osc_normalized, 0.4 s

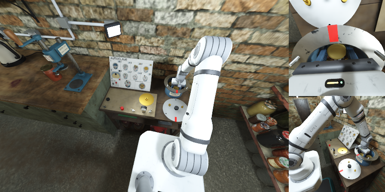R 611 -2 91, 0 0 -100, -3 100 0, 54. Camera -5 165 789, 57 12 -82, 21 -98 0

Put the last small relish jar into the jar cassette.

[0.002, -0.004, -0.125, 0.000, 0.000, 0.000, 0.20]
